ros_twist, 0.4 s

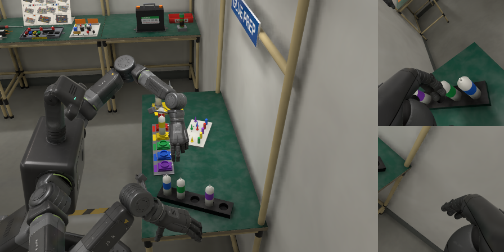R 450 -368 1022, 0 0 -100, 100 9 0, 96, tips 15 -12 123, 21 106 124, 4 106 125, -13 107 122, -28 104 102. L 475 98 933, -1 1 -100, -1 100 1, 49, tips 16 -14 124, 23 -79 125, 7 -78 126, -10 -40 66, -21 -39 60. Base. Camera 418 -1005 1898, 8 80 -60, 99 -11 0

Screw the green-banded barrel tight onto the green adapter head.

right_twist: {linear: {x: 0.000, y: -0.002, z: -0.001}, angular: {x: 0.00, y: 0.00, z: 0.00}}
right_gripper: {position: 0.096}
right_thumb: {thumb_x: 0.000, thumb_y: 0.000, thumb_z: 0.000}
right_index: {index_x: 0.000, index_y: 0.000, index_z: 0.000}
right_middle: {middle_x: 0.000, middle_y: 0.000, middle_z: 0.000}
right_ring: {ring_x: 0.000, ring_y: 0.000, ring_z: 0.000}
right_little: {little_x: 0.000, little_y: 0.000, little_z: 0.000}
left_twist: {linear: {x: 0.022, y: -0.176, z: -0.043}, angular: {x: 0.00, y: 0.00, z: 0.80}}
left_gripper: {position: 0.049}
left_thumb: {thumb_x: 0.000, thumb_y: 0.000, thumb_z: 0.000}
left_index: {index_x: 0.000, index_y: 0.000, index_z: 0.000}
left_middle: {middle_x: 0.000, middle_y: 0.000, middle_z: 0.000}
left_ring: {ring_x: 0.000, ring_y: 0.000, ring_z: 0.000}
left_little: {little_x: 0.000, little_y: 0.000, little_z: 0.000}
cmd_vel: {linear: {x: 0.000, y: 0.000}, angular: {z: 0.000}}
